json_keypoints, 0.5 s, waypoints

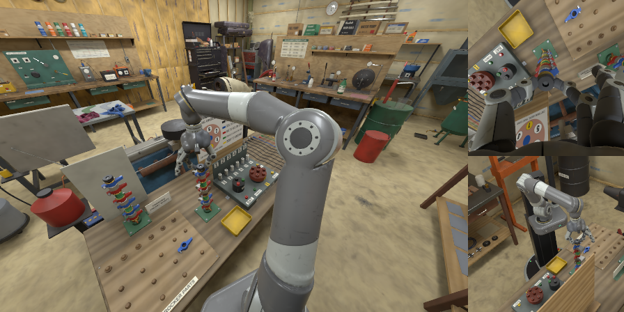R 561 41 327, 0 1 -100, 22 98 1, 25, tips 0 -26 175, 30 94 176, 0 23 178, -30 94 176. Camera 20 120 770, 73 -33 -60, -41 -91 0
{"arm": {"points": [561.4, 40.0, 446.8, 556.3, 18.8, 326.6, 566.2, 63.0, 327.0], "thumb": [0.0, -26.2, 175.3], "index": [30.3, 94.0, 176.0], "middle": [0.0, 22.5, 177.9], "ring": [-30.3, 94.0, 176.0]}}

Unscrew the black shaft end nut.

{"arm": {"points": [561.4, 40.8, 447.8, 571.8, 30.2, 327.8, 550.3, 51.7, 327.9], "thumb": [0.0, -0.9, 165.1], "index": [30.3, 94.0, 175.9], "middle": [0.0, -16.9, 158.0], "ring": [-30.3, 94.0, 175.9]}}
